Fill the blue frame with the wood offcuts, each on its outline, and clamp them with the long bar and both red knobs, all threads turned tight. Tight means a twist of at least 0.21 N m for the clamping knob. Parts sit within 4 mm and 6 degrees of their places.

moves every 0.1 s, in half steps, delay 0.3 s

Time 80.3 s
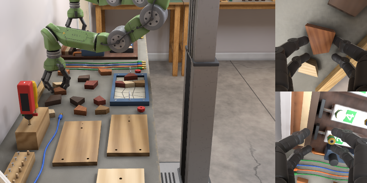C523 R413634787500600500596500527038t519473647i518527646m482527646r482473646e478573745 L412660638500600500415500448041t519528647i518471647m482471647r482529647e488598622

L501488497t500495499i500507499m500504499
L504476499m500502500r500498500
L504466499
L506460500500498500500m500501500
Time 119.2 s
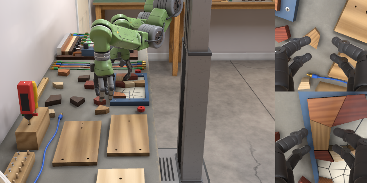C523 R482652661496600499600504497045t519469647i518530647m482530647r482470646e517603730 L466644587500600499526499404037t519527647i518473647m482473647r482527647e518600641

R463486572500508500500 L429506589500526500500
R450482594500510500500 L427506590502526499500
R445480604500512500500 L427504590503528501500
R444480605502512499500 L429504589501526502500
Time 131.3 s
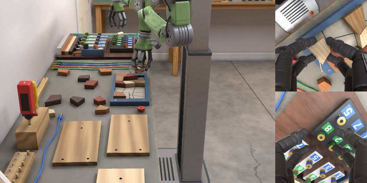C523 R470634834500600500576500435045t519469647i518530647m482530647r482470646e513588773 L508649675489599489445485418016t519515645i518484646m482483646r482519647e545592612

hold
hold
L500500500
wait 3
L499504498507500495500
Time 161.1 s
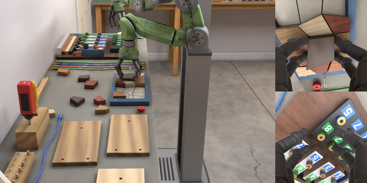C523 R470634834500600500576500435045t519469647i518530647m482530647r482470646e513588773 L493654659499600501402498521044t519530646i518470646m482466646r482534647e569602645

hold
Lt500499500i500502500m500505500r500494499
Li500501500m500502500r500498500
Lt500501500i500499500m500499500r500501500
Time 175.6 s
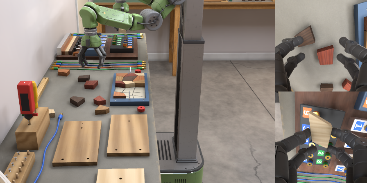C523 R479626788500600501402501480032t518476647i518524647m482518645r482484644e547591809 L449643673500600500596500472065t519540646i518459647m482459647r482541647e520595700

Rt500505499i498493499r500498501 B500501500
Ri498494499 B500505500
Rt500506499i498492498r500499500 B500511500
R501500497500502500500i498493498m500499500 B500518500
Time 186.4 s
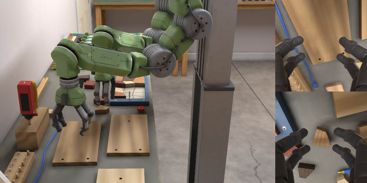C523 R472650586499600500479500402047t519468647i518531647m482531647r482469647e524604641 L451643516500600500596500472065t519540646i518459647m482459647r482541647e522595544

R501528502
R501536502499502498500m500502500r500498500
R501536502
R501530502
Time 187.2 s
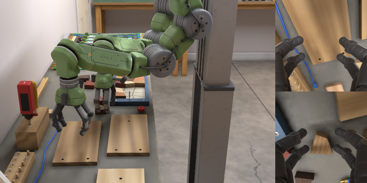C523 R472659586500600500478500403050t519467647i518533647m482533647r482467647e525607641 L451643516500600500596500472065t519540646i518459647m482459647r482541647e522595544

hold
Rt500503500i500497500m500497500r500503500
Rt500505500i500495500m500495500r500505500
Rt500505500i500495500m500495500r500505500
Rt500505500i500495500m500495500r500505500
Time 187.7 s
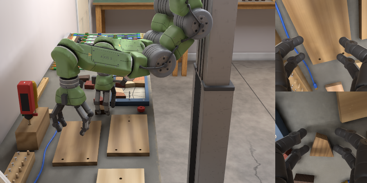C523 R472660586500600500478500403050t519467647i518533647m482532647r482468647e525607641 L452643516500600500596500472065t519540646i518459647m482459647r482541647e522595544

Rt500502500i500498500m500498500r500502500
Rt500503499i500494499m500494499r500506499
Rt500505499i500492498m500491498r500509498
hold
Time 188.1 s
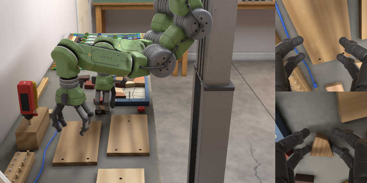C523 R472660586500600500478500403038t519473647i518527647m482528647r482472647e525607641 L452643516500600500596500472065t519540646i518459647m482459647r482541647e522595544

Rt500504499i500494499m500491498r500510498
Ri500497499r500509498
Rt500498501i500505502m500497500r500502500
R503492501r500503500
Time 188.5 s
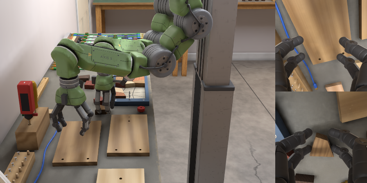C523 R472660586500600500478500403025t519478645i518519645m482526647r482474647e525607641 L451643516500600500596500472065t519540646i518459647m482459647r482541647e522595544

R503482501m500496500
R501470502i500502500
R501460502500498500500m500495499r500505499
R504456505500494500500m500495499
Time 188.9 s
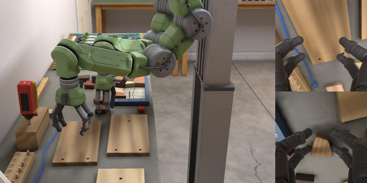C523 R472658586500600500478500403031t519476646i518524647m482527647r482473647e525607641 L451643516500600500596500472065t519540646i518459647m482459647r482541647e522595544

R509452514500488500500m500494499r500506499
R527448543500482500500
R547450572500480500500m500493498r500507498
R558462591500478500500
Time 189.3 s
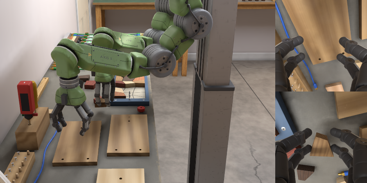C523 R473649587500600500482500402032t519476646i518524646m482527647r482473647e525604642 L451644516500600500596500472065t519540646i518459647m482459647r482541647e522595544

R561476599502476499500r500508498
R561490599502476499500m500492498
R557502594502476499500r500508498
R550514581502478499500r500509498
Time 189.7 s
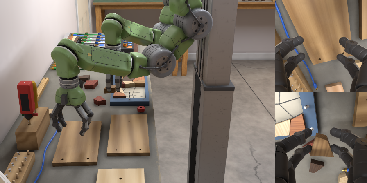C523 R484641605500600499499499400032t519476646i518524646m482526647r482474647e539600655 L452643516500600500596500472065t519540646i518459647m482459647r482541647e522595544

R542524565502478499500m500491498
R531530548502476499500e556498517 Le500498500
R522532535503478501500r500510497
R512526519503484501500m500490497
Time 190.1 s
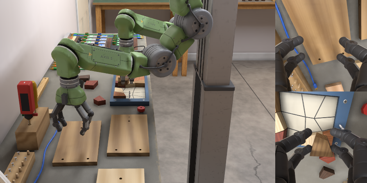C523 R495644624500600499518499402032t519476646i518524646m482526647r482474647e558595664 L452643516500600500596500472065t519540646i518459647m482459647r482541647e522595544

R505520509502488499500
Rm500489497r500510497e503510497
Rr500511497
Rm500489497
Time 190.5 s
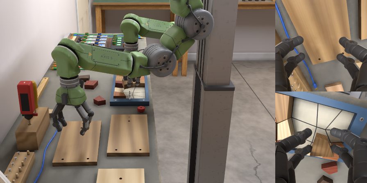C523 R497649628500600500530500405032t519476646i518524646m482526647r482474647e563596665 L452643516500600500596500472065t519540646i518459647m482459647r482541647e522595544

hold
R503502501499500503500m500488497r500512497
R503506501498498507500
R503508503497498510500
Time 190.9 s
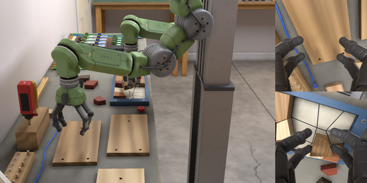C523 R497649628500600500530500404032t519476646i518524646m482526647r482474647e563596665 L452643516500600500596500472065t519540646i518459647m482459647r482541647e522595544

R503510503494498513500m500487497r500513497
R503510501494498513500
R502516499497498510500
R502522499m500486496
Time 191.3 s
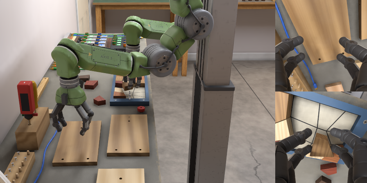C523 R497651628493600498531500405032t519476646i518524646m482526647r482474647e567595669 L452643516500600500596500472065t519540646i518459647m482459647r482541647e522595544

R500520500r500514497
R498516501
R498512501
R500510500m500485496
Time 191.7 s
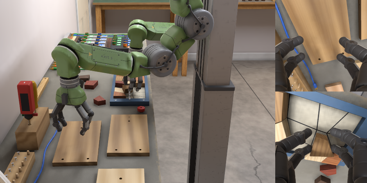C523 R497655628489599497532500405032t519476646i518524646m482526647r482474647e569595671 L452643516500600500596500472065t519540646i518459647m482459647r482541647e522595544

R500510500r500515496
R500510500
Re503510497
hold
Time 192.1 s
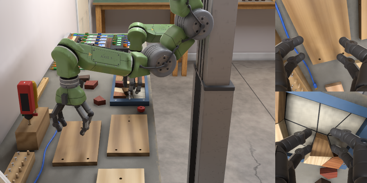C523 R497658628489599497532500405032t519476646i518524646m482525647r482475647e569595671 L452643516500600500596500472065t519540646i518459647m482459647r482541647e522595544

Rr500515495
Rm500485495
Rt500497500i500503500m500488496r500512496
Rt500491500i500508500m500494497r500506497
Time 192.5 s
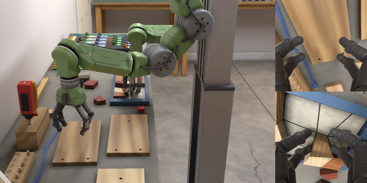C523 R497658628489599496532500405032t519476646i518524646m482525646r482475647e569596671 L452643516500600500596500472065t519540646i518459647m482459647r482541647e522595544

Rm500496497r500504497
Rm500497498r500503497
Rm500498499r500502498
Rm500499499r500501499
Rm500500499r500500501
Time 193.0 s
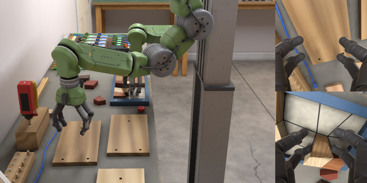C523 R497658628489599496532500405048t519468647i518532646m482526645r482474645e569596670 L452643516500600500596500472065t519540646i518459647m482459647r482541647e522595544

Rm500501500r500499500
Rm500502501r500498501
Rm500503502r500498501
Rm500504501r500496501
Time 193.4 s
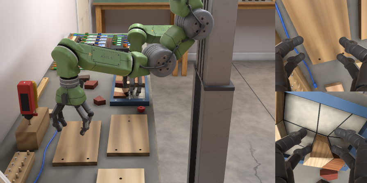C523 R497658628489599497532500405049t519467647i518532646m482527645r482473645e569596670 L452643516500600500596500472065t519540646i518459647m482459647r482541647e522595544

Rm500504501r500496501
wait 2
R500492500
R500482500
R502470499
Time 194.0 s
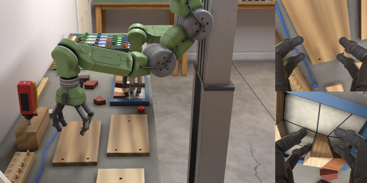C523 R497658628489599497532500405049t519467647i518532646m482532647r482468647e569596670 L452643516500600500596500472065t519540646i518459647m482459647r482541647e522595544

R498462501500498500500
R483470506502488499500
R460482513502476499500
R429490521504464499500e462536416 Le500498500
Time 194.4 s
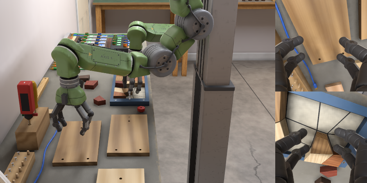C523 R497653628489599497532500405049t519467647i518532646m482532647r482468647e569595670 L452643516500600500596500472065t519540646i518459647m482459647r482541647e522595544

R401496527506456498500
R390498531506450498500
R389498534506450498500
R387498534506450498500
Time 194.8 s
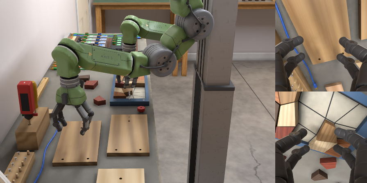C523 R486650631491599496551501414049t519467647i518532646m482532647r482468647e561602654 L452643516500600500596500472065t519540646i518459647m482459647r482541647e522594544

R392498537506450498500
R406498544504450499500
R426498554506450498500
R458498559506448498500
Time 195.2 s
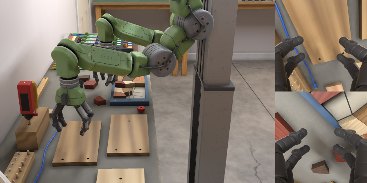C523 R461650638495600497578502438049t519467647i518532646m482532647r482468647e536605646 L451643516500600500596500472065t519540646i518459647m482459647r482541647e522594544

R489498556506452498500
R504500544504462499500
R508500527504474499500
R507500512502486499500
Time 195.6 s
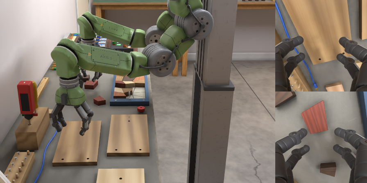C523 R447650652499600499597500475049t519467647i518532646m482532647r482468647e523602646 L451643516500600500596500472065t519540646i518459647m482459647r482541647e522594544

hold
hold
hold
R500512500t500497500i500503500m500503500r500497500
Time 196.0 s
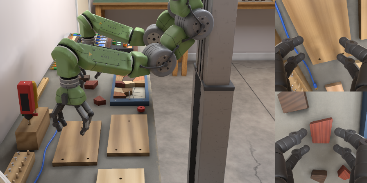C523 R448650655500600499599500487049t519467647i518532646m482532647r482468647e523602646 L452643516500600500596500472065t519540646i518459647m482459647r482541647e522594544

R500526500t500493500i500507500m500507500r500493500
R500534500r500493500
R502536499
R503530501
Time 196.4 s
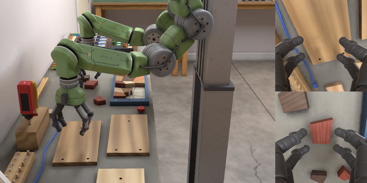C523 R448652655500600500599500487052t519466647i518533646m482533647r482467647e523603646 L452643516500600500596500472065t519540646i518459647m482459647r482541647e522594544

R503520501
R503510501
R502502499
hold
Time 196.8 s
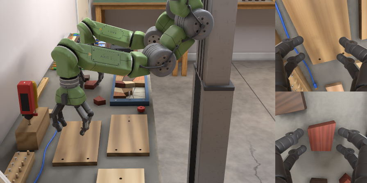C523 R448659655500600500599500487062t519461646i518539646m482539647r482461647e524605646 L452643516500600500596500472065t519540646i518459647m482459647r482541647e522594544

hold
Rt500503500i500497500m500497500r500503500
Rt500508500i500492500m500492500r500508500
Rt500512500i500488500m500488500r500512500
Rt500502500i500497500m500497500r500503500
Rt500504499i500492499m500493499r500507499
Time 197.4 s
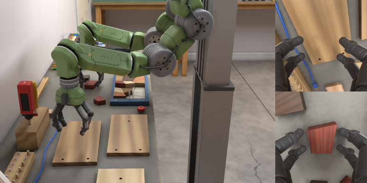C523 R448660655500600500599500487060t519462647i518538646m482538647r482462647e524605646 L452643516500600500596500472065t519540646i518459647m482459647r482541647e522594544

Rt500505498i500491498m500494498r500506498
Rt500507498i500490498m500492498r500508498
R503492501t500507499
R503482501m500494499
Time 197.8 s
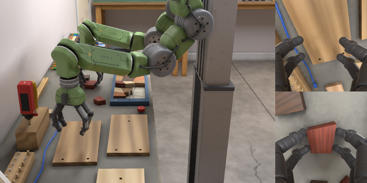C523 R448660655500600500599500487048t519468646i518532647m482529646r482470646e524605646 L452643516500600500596500472065t519540646i518459647m482459647r482541647e522594544

R500470500
R500462500500504500500
R501460497500520500500
R501464491500540500500
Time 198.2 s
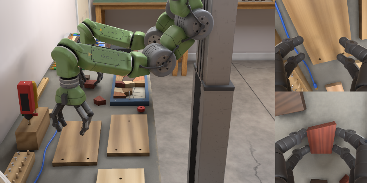C523 R448656655500600500599500487048t519468646i518532646m482529646r482470646e524604646 L452643516500600500596500472065t519540646i518459647m482459647r482541647e522594544

R496470467500560500500
R496476446500574500500
R521486443500580500500
R551494455500580500500
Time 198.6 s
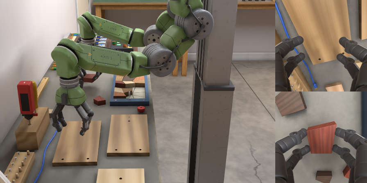C523 R448649654500600500594500467048t519468646i518532646m482529646r482470646e523603646 L452643516500600500596500472065t519540646i518459647m482459647r482541647e522594544

R571498473499580498500
R580500487497582499500
R583500494498582501500
R582500497500580500500
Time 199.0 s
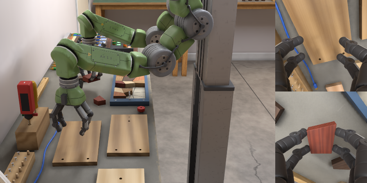C523 R456647642500600501553501415048t519468646i518532646m482529646r482470646e531605646 L451643516500600500596500472065t519540646i518459647m482459647r482541647e522594544

R580502495499580498500
R580502495499582498500
R581502495499582498500
R581500495497580499500
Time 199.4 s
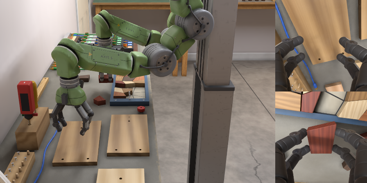C523 R474647641499600501495500400048t519468646i518532646m482529646r482470646e548606647 L452643516500600500596500472065t519540646i518459647m482459647r482541647e522594544

R580500495499580498500e579470523
R577502494499582498500e576458531 Le500504500
R569502495500582500500e569460534
R557502498500582500500e556464534
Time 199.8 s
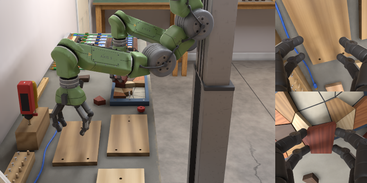C523 R491647640500600500439500421048t519468646i518532646m482529646r482470646e565603651 L452643516500600500596500472065t519540646i518459647m482459647r482541647e522594544

R544502498500582500500
R535506497498578501500
R523508498498562501500
R510506498499542498500
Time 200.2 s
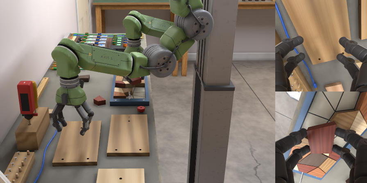C523 R503647639500600501407500463048t519468646i518532646m482529646r482470646e577595659 L452643516500600500596500472065t519540646i518459647m482459647r482541647e522595544

R504504499499522498500
hold
hold
hold
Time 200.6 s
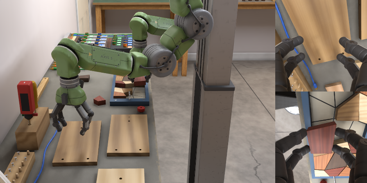C523 R507648639500600500400500504048t519468646i518532646m482529646r482470646e580593662 L452643516500600500596500472065t519540646i518459647m482459647r482541647e522595544

R498506501501502502500
R498512501
R500514500500502500500
R500516500
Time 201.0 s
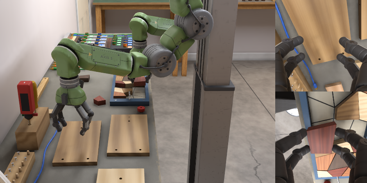C523 R507649639500600500400500505048t519468646i518532646m482529646r482470646e580593662 L452643516500600500596500472065t519540646i518459647m482459647r482541647e522595544

R499516503
R499512503
R499510503
R500510500
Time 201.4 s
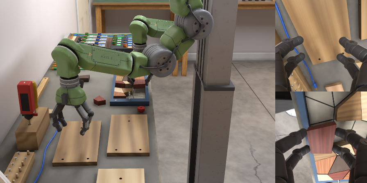C523 R506653639500600500400500506048t519468646i518532646m482529646r482470646e580594661 L452643516500600500596500472065t519540646i518459647m482459647r482541647e522595544

R500510500500500496500
R503506501502500493500
R501508502500500496500
R500510500499500498500
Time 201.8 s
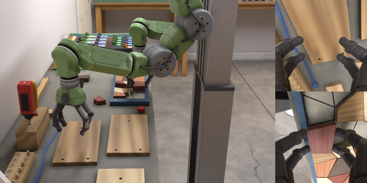C523 R506655639502600500400502505048t519468646i518532646m482529646r482470646e579595660 L452643516500600500596500472065t519540646i518459647m482459647r482541647e522595544

hold
hold
Rt500505499i500493498m500495499r500504499
Rt500502500i500497500m500498500r500501500
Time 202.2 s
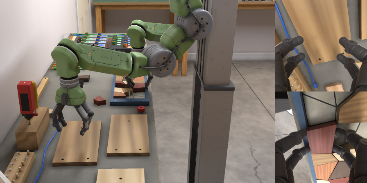C523 R506656639503600500400503506047t519468646i518532646m482529646r482470646e578596659 L452643516500600500596500472065t519540646i518459647m482459647r482541647e522595544

Rt500499500i500501500m500501500r500499500
Rt500499500i500501500r500499500
Rt500498500i500502500m500502500r500498500
Rt500498500i500502500m500503500r500498500
Rt500495500i500505500m500507500r500494500
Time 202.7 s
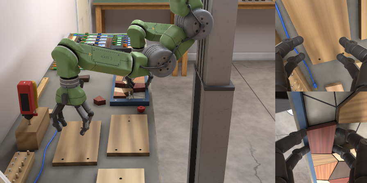C523 R506656639503600500400503506050t519467647i518533646m482530646r482469646e578596659 L452643516500600500596500472065t519540646i518459647m482459647r482541647e522595544

Rm500507500r500494500
hold
Rr500497500
hold
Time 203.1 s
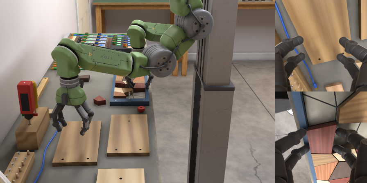C523 R506657639503600500400503506059t519463647i518537646m482536646r482464646e578596659 L452643516500600500596500472065t519540646i518459647m482459647r482541647e522595544

R500492500
R502484499
R502470499
R497462499500496500500
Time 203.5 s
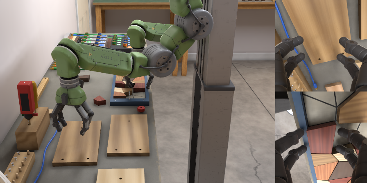C523 R506656639503600500400503506061t519462647i518538646m482538646r482462646e578596659 L452643516500600500596500472065t519540646i518459647m482459647r482541647e522595544

R483474489499480498500
R460488474499460498500
R432492457502438499500
R410488442500422500500
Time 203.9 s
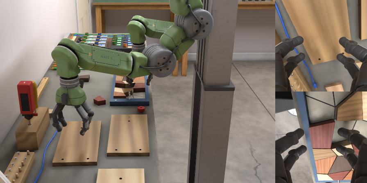C523 R506650638503600500400503502061t519462647i518538646m482538646r482462646e576596659 L452643516500600500596500472065t519540646i518459647m482459647r482541647e522595544

R400486435499416498500
R400486433499416498500
R402486433497416499500
R403486436497416499500
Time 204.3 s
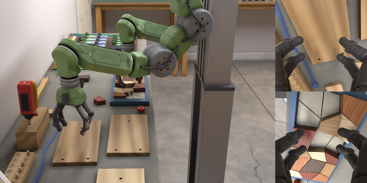C523 R490648629503600502411504455061t519462647i518538646m482538646r482462646e552604657 L452643516500600500596500472065t519540646i518459647m482459647r482541647e522595544

R404486438498416501500e404478449 Le500502500
R403486436496416501500
R401488437496416501500
R401490437496416501500
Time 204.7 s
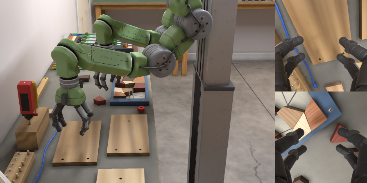C523 R465645612503600504461505408061t519462647i518538646m482538646r482462646e529602645 L452643516500600500596500472065t519540646i518459647m482459647r482541647e522595544

R401486437496414501500
R404486438496416501500
R404488438496416501500
R404490438494416502500
